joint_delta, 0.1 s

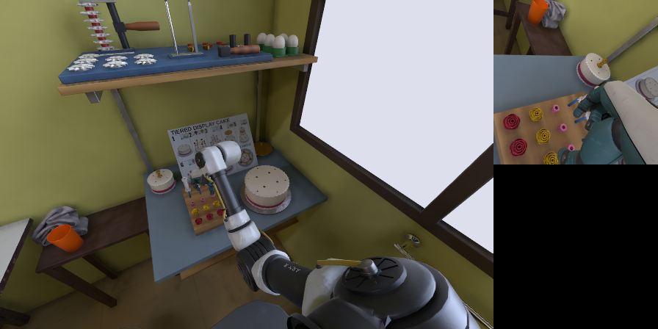R joints 32 -1 98 19 -98 -28, 553 -160 166, -1 0 -100, 81 59 -1, 30, tips 15 15 124, 15 78 125, 6 44 75, -10 40 67, -22 39 59. Torso joints 436. Base. Head -32 40. Camera 65 -48 699, 65 -40 -65, -53 -85 0

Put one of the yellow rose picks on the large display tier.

R493458439492541422501t500500500i500501500m500500500r500500500l500500500 B500500500
